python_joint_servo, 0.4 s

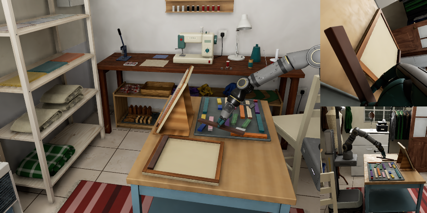R joints 42 29 27 101 30 32 -115, 531 -87 69, 32 -27 -91, 46 88 -10, 9, tips 13 25 104, 13 55 105, 6 37 53. Torso joints 468. Base. Camera 536 1145 702, 21 -89 -40, -98 -21 -3
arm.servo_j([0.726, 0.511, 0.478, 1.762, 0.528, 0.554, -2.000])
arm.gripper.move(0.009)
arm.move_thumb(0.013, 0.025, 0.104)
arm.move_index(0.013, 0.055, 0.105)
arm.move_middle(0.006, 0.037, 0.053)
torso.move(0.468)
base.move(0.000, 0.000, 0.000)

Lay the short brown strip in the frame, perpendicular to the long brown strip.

arm.servo_j([0.427, 0.855, 0.425, 1.203, 0.301, 0.814, -1.940])
arm.gripper.move(0.000)
arm.move_thumb(0.014, 0.038, 0.100)
arm.move_index(0.015, 0.043, 0.101)
